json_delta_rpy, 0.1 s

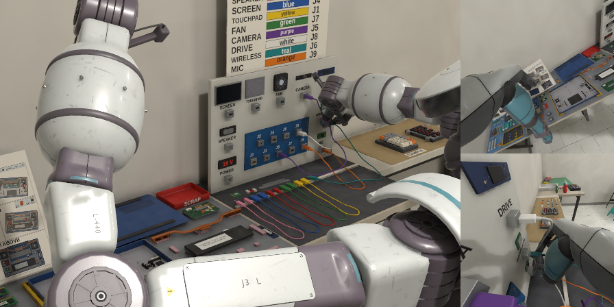R 1030 -640 138, 57 -8 -82, -16 -99 -2, 0, tips 22 45 132, 27 72 135, 9 55 79. L 608 461 483, 0 0 -100, -100 0 0, 119, tips 21 14 152, 30 -130 154, 6 -130 154. Base. Camera -397 959 887, 72 -58 -38, -63 -78 1

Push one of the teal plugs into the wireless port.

{"right": {"position": {"x": 1.0, "y": -0.2, "z": -0.2}, "rotation": {"roll": 0.7, "pitch": -0.6, "yaw": 0.5}}}
